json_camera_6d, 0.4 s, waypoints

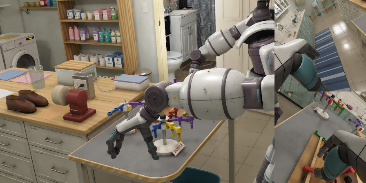R 363 24 2320, 8 94 34, -56 33 -76, 34, tips 21 31 153, 29 85 154, 6 86 154. L -8 208 1215, 9 93 35, 94 3 -34, 119, tips 21 14 152, 30 -130 154, 6 -130 154. Base. Camera 952, -9 -93 -35
{"right": {"position": [0.363, 0.024, 2.320], "rotation": [0.821, 0.133, -0.555, -0.565, 0.325, -0.758], "gripper": 0.034, "thumb": [0.021, 0.031, 0.153], "index": [0.029, 0.085, 0.154], "middle": [0.006, 0.086, 0.154]}, "left": {"position": [-0.008, 0.208, 1.215], "rotation": [0.333, -0.359, 0.872, 0.938, 0.034, -0.345], "gripper": 0.119, "thumb": [0.021, 0.014, 0.152], "index": [0.030, -0.130, 0.154], "middle": [0.006, -0.130, 0.154]}, "base": [0.000, 0.000, 0.000]}

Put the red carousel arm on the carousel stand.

{"right": {"position": [0.378, 0.030, 2.330], "rotation": [0.850, 0.105, -0.517, -0.520, 0.335, -0.786], "gripper": 0.035, "thumb": [0.021, 0.030, 0.153], "index": [0.029, 0.085, 0.154], "middle": [0.006, 0.086, 0.155]}, "left": {"position": [-0.009, 0.209, 1.215], "rotation": [0.333, -0.358, 0.872, 0.938, 0.033, -0.345], "gripper": 0.119, "thumb": [0.021, 0.014, 0.152], "index": [0.030, -0.130, 0.154], "middle": [0.006, -0.130, 0.154]}, "base": [0.000, 0.000, 0.000]}
